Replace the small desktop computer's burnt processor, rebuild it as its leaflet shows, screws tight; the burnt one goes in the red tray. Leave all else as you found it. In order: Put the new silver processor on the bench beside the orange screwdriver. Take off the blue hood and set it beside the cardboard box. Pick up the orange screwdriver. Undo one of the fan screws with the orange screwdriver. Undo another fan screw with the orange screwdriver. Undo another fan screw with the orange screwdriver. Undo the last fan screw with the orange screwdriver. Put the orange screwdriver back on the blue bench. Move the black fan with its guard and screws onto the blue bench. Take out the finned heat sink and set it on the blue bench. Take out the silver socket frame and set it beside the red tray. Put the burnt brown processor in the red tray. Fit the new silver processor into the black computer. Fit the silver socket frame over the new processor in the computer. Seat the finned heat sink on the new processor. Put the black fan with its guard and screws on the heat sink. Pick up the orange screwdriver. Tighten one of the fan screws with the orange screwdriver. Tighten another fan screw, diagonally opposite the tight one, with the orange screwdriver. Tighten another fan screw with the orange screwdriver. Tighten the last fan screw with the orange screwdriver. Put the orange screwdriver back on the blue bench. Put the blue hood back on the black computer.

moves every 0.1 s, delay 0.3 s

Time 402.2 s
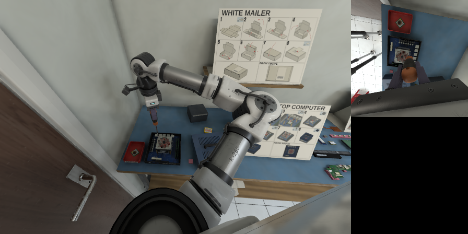C545 R475598346500600500457500590031e555556308 E484545

R501500499499444500500e502498498
R501504500500464500500
R501507500500490500500
R500505500500522500500
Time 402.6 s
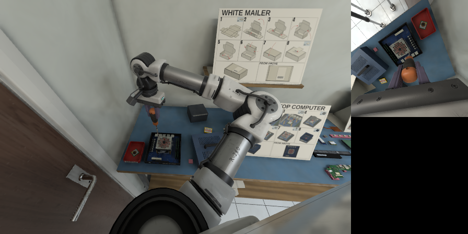C545 R475598345500600500403500526031e555556308 E484545

R499503500500546500500
R498502500500558500500
R499502501500560501500e497485495
R499502501500560501500
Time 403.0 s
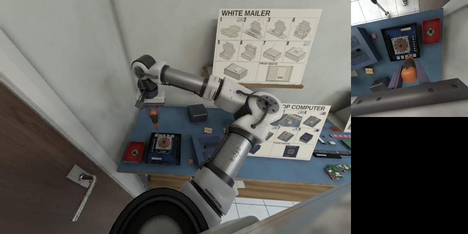C545 R475600346500600501400500508031e555555307 E484545

R499502501500560501500e499497499
R499502501500561500500
R499502502500561501500e499503502
R500502501500560501500
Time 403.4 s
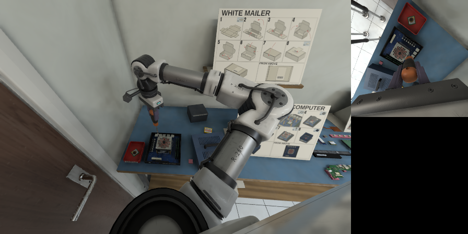C545 R475600346500600501439499579031e554548304 E484545

R500502501500560501500e501505502
R501502501500561501500e502502500
R501502501500560501500e502506502
R501502500500560501500e501500499
